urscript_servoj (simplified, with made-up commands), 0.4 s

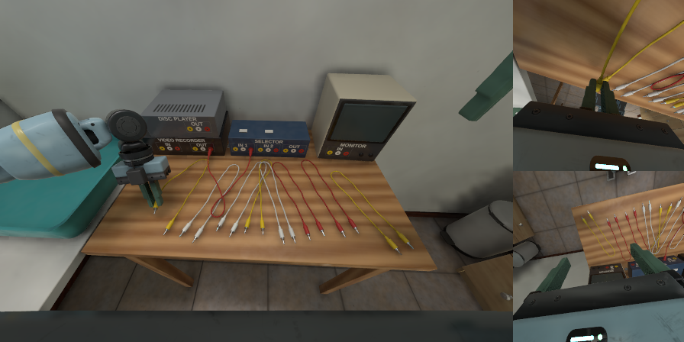R joints 162 61 -95 106 -60 115 -129, 400 -334 372, 0 0 -100, 0 100 0, 110. L joints 114 51 -92 97 106 -98 -124, 452 280 68, -40 -7 -91, 17 -99 0, 10. Torso joints 382. Base. Head 0 49. Camera 201 0 481, 66 0 -75, 0 -100 0
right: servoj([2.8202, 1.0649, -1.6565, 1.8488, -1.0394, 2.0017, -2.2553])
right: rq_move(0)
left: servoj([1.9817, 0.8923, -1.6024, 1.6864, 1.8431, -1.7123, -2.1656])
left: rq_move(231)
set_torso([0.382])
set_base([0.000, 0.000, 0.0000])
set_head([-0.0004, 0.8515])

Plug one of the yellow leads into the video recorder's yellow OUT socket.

right: servoj([2.8220, 1.0640, -1.6555, 1.8474, -1.0383, 2.0033, -2.2550])
left: servoj([2.0030, 0.9336, -1.5755, 1.6096, 1.9440, -1.5017, -1.5598])
left: rq_move(254)
